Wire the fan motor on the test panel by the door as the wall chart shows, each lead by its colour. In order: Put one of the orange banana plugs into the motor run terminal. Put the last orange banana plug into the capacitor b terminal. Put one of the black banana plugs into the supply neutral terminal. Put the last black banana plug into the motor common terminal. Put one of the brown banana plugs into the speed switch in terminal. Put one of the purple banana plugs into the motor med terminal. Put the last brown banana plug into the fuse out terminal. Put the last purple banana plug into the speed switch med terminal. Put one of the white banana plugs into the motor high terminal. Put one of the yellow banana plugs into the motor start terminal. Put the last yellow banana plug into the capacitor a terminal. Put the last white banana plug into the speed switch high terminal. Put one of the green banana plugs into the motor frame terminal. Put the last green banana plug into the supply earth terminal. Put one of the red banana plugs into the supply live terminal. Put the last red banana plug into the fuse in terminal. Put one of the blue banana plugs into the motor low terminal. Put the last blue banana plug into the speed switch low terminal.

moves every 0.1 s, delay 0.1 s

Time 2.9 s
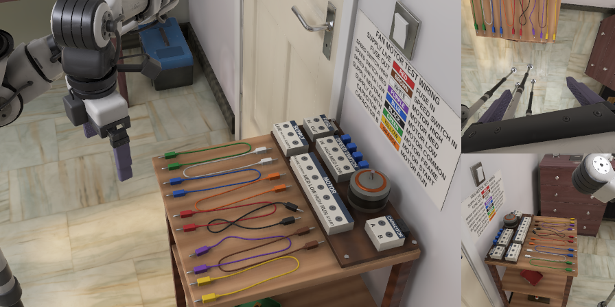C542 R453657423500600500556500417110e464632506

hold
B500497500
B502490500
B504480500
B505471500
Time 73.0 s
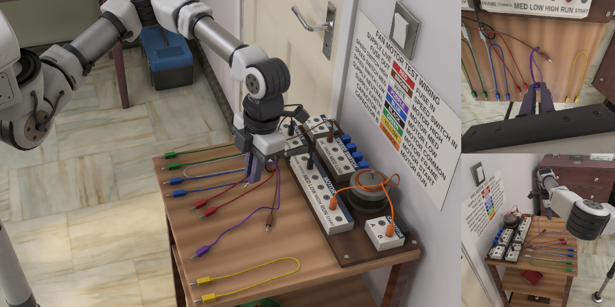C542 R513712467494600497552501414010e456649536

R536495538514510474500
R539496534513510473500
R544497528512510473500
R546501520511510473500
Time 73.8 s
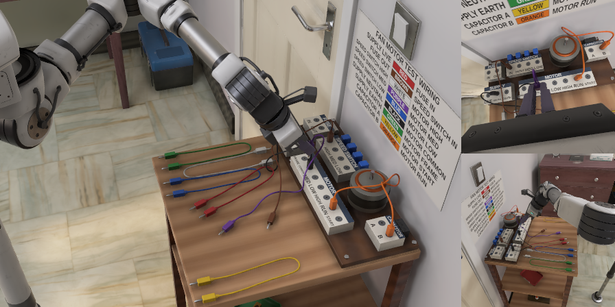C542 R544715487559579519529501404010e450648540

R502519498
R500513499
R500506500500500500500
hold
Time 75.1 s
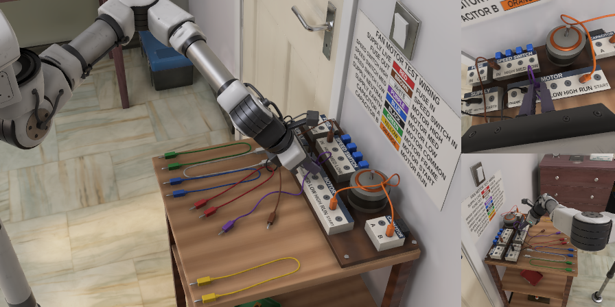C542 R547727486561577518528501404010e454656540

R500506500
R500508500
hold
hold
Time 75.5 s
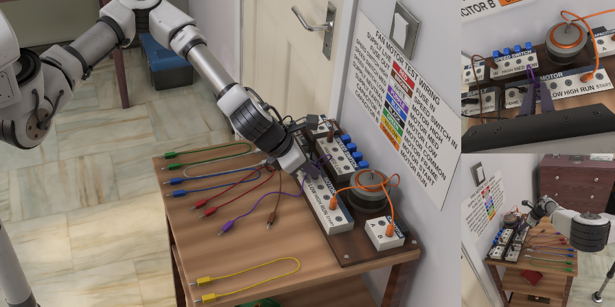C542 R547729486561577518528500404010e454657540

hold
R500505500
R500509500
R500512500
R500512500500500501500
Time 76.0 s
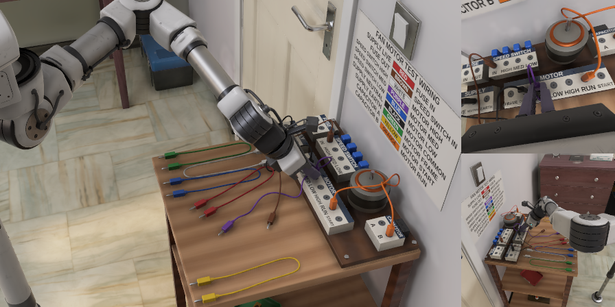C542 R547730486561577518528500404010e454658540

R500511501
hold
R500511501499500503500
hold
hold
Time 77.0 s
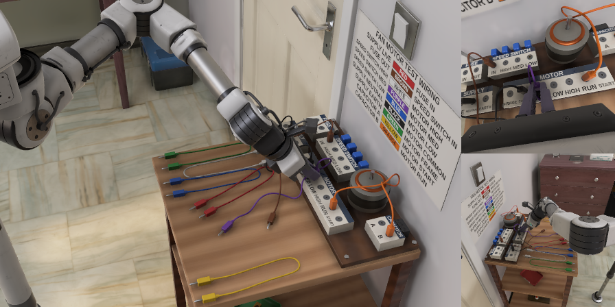C542 R547731486562576518528501404010e454659540

hold
hold
R496495499
R490488497
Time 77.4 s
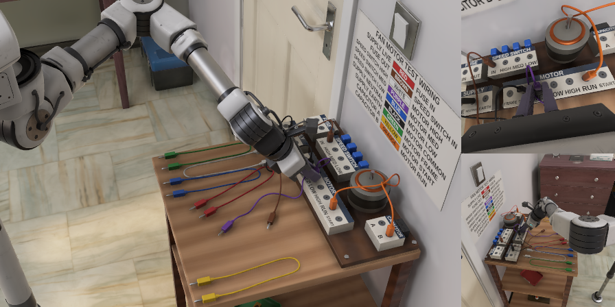C542 R547731486561577518528501404017e454659540

R479477493499498503500
R472471489497494507500
R474473490494487515500
R480481490489480523507
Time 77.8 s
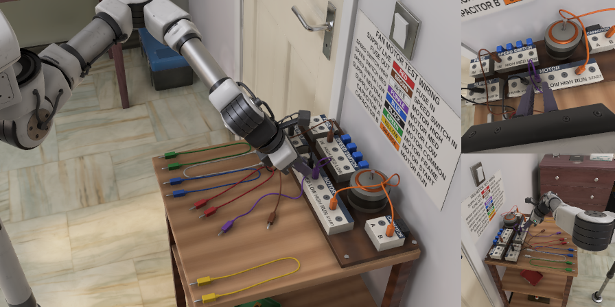C542 R538722483556581520533500405017e452650539

R484487489485476528500
R485490489482475529500
R485494489480475527500e515516494
R486498489478475524500
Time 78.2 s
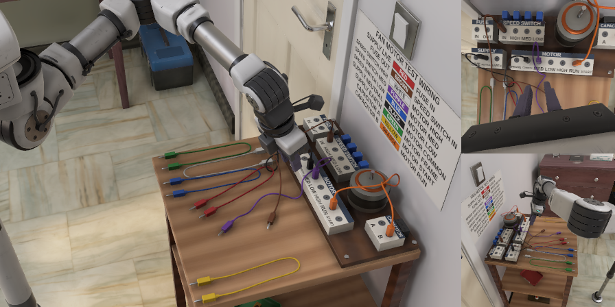C542 R532717480522596515558500418024e457649535

R488504489476475522500
R491508491474476520500
R494512494472476518500
R496514496471475515500
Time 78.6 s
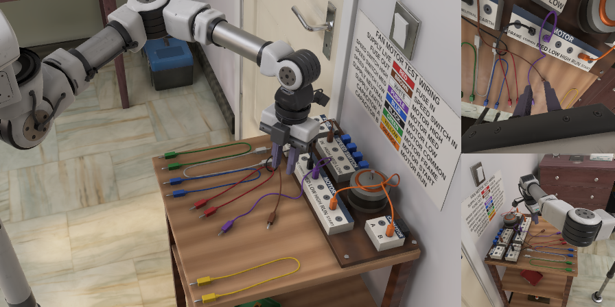C542 R528718475489598486582500442024e460660536

R498515497470475512500
R499516499470476510500
R500518500472478507500
R500520501476481504500
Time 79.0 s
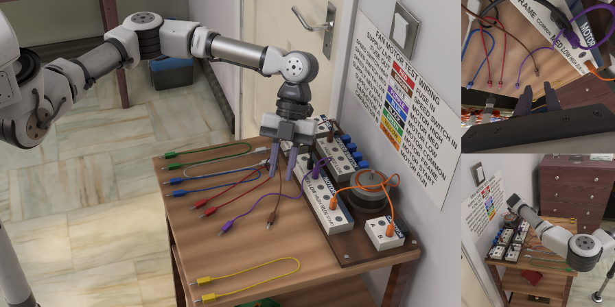C542 R526723474484581443596500473024e453678542

R500519501485488502500
R500515500
R500509499499499500500
hold
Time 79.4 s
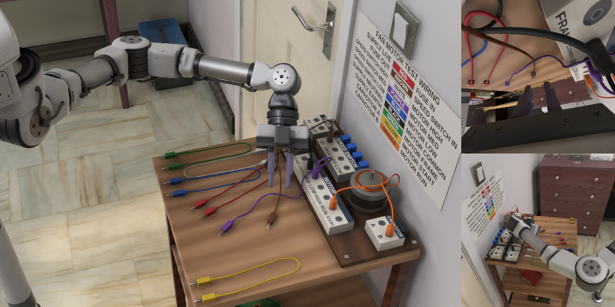C542 R526731474493565424600501491024e444693544

hold
hold
hold
R499501496501502500500
R497503491504505499500
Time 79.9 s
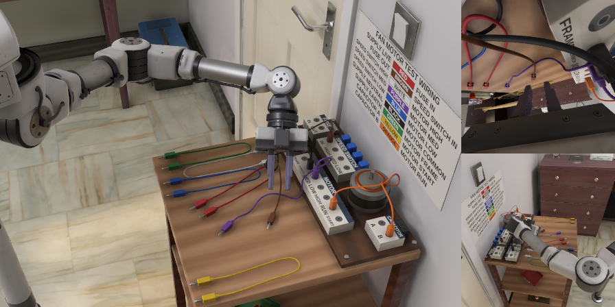C542 R526731474493565424600501491024e444693544

R494507482509511499500
R492510476513516498500
R492515475514518497500
R493518479512516497500
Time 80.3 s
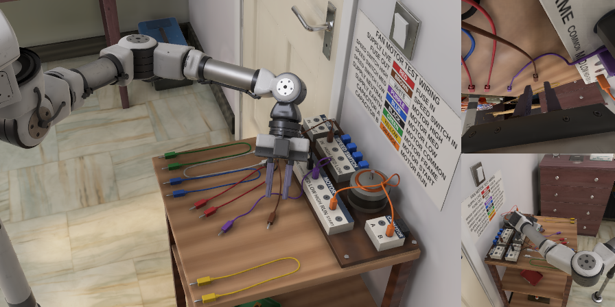C542 R524734468485573433598501478024e450690542

R495518488508510498500
R498514495
R500510500
R500507500500500500476
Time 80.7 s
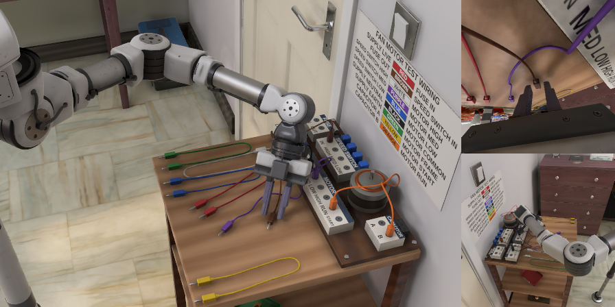C542 R522741463478581445593501464024e456688538

hold
hold
hold
hold
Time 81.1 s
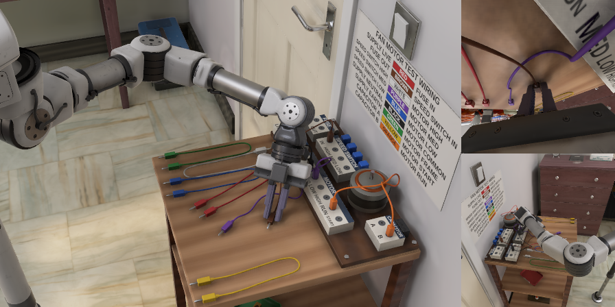C542 R522742463478581445593501464011e456688538

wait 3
R500492500
R500480500
R501461502503502499500
R502448506507505497500
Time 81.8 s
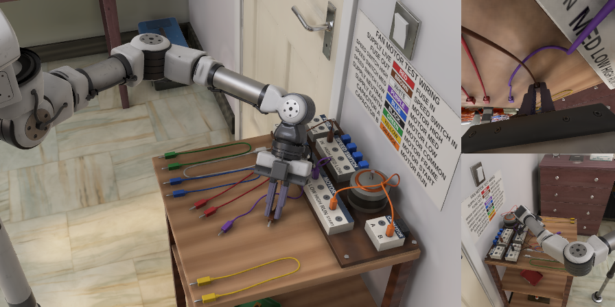C542 R522737463478581445593501464010e457684538

R506446517515510493500
R510454528520514490500
R513468539524516488500
R515480546525517486500
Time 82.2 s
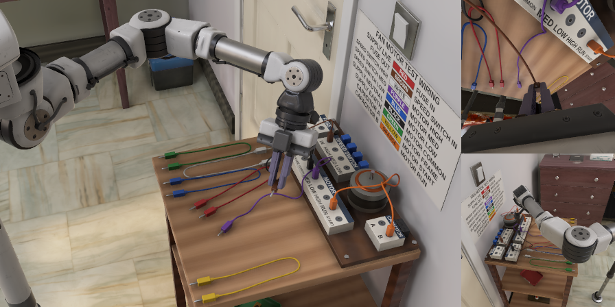C542 R525719469480591463588500453010e459670537

R515489550524517484500e491464501
R514492551523517482500
R513493550522517481500
R512493549521517480500
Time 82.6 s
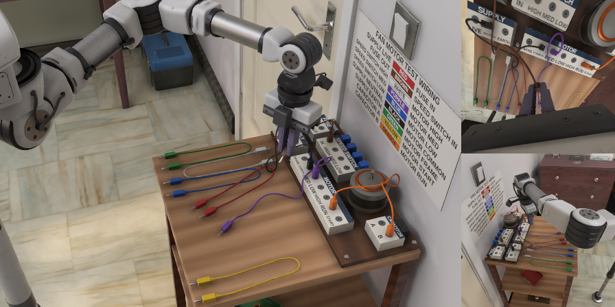C542 R531713488497600497575500434010e456655537

R512493549520517478500
R511493550518517477500
R512495549517517476500
R515497548515517475500
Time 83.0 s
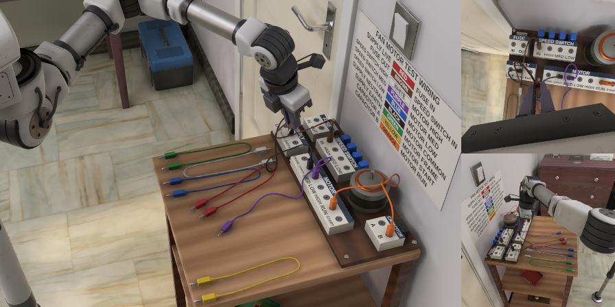C542 R536710507528594520557500418010e444649544

R524499542514517474500
R532503535512516475500
R537515525509513479500
R536526517506510484500e501542506
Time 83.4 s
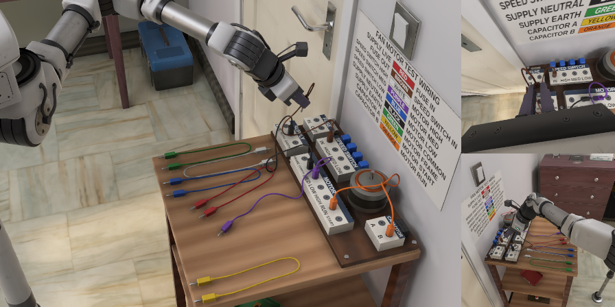C542 R545710524563573525537501407010e430654551

R525530508503505491500
R513526503501502496500
R504518500
R501512500
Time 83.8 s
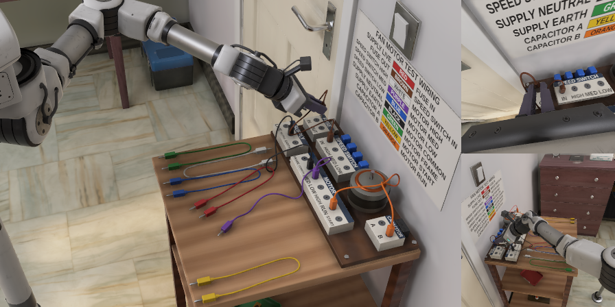C542 R555720528575562522528501404010e431668553

R500507500
hold
hold
hold
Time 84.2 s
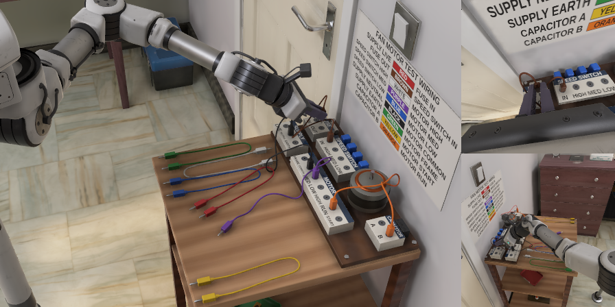C542 R556723528576562522528501404010e431670553

hold
R500503500
R500507499
R500509499
R500507499
